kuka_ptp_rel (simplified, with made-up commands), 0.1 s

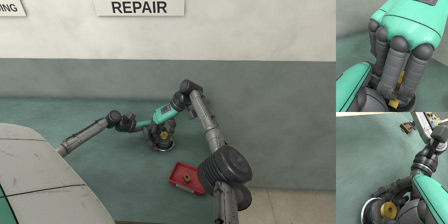R joints 78 13 -53 37 90 -90 -85, 610 -89 64, 0 0 -100, -22 98 0, 33, tips 15 22 124, 24 70 125, 7 71 125, -10 40 64, -22 40 58. L joints 69 8 -64 41 107 -49 -11, 614 -80 13, -37 -60 -71, -85 53 0, 46, tips 16 -8 125, 15 -94 126, 6 -45 63, -10 -43 56, -22 -41 51. Torso joints 240. Base. Camera 41 -168 687, 75 8 -66, 8 -100 -2

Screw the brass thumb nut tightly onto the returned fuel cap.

R: PTP_REL {A1 0.09, A2 -0.17, A3 -0.04, A4 -0.25, A5 -0.04, A6 0.02, A7 -0.05}
R: GRIP(33.0)
L: PTP_REL {A1 -0.01, A2 -0.01, A3 0.07, A4 -0.12, A5 0.08, A6 -0.07, A7 -0.15}
L: GRIP(31.0)
